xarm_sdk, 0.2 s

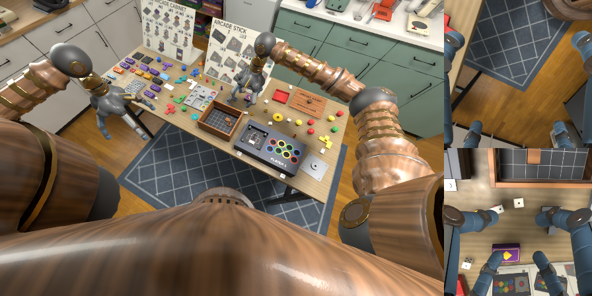R 684 -45 890, -1 14 -99, 91 41 5, 83, tips 0 -53 179, 48 0 179, 0 50 179, -49 0 179. L 416 456 969, 0 0 -100, -64 -77 0, 195, tips 0 110 179, 110 0 179, 0 -110 179, -110 0 179. Base. Camera 85 18 1523, 41 4 -91, 11 -99 1
right.set_servo_cartesian([684.1, -45.0, 890.2, 177.1, -7.4, 114.4])
right.set_gripper_position(361)
right.move_thumb(0.0, -52.9, 179.0)
right.move_index(48.4, 0.3, 179.0)
right.move_middle(-0.2, 49.7, 179.2)
right.move_ring(-48.6, -0.3, 179.1)
left.set_servo_cartesian([415.6, 455.9, 968.6, 179.9, -0.2, -39.8])
left.set_gripper_position(850)
left.move_thumb(0.0, 109.7, 178.8)
left.move_index(109.8, 0.0, 178.8)
left.move_middle(0.0, -109.8, 178.8)
left.move_ring(-109.8, 0.0, 178.8)
base.move(0.0, 0.0, 0.0)

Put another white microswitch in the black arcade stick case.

right.set_servo_cartesian([681.1, -46.9, 889.5, 176.8, -8.1, 115.2])
right.set_gripper_position(320)
right.move_thumb(0.0, -47.9, 179.0)
right.move_index(43.4, 0.3, 179.0)
right.move_middle(-0.2, 43.8, 179.2)
right.move_ring(-42.6, -0.3, 179.2)
left.set_servo_cartesian([415.8, 456.0, 968.4, 179.9, -0.2, -39.8])
base.move(0.0, 0.1, 0.0)
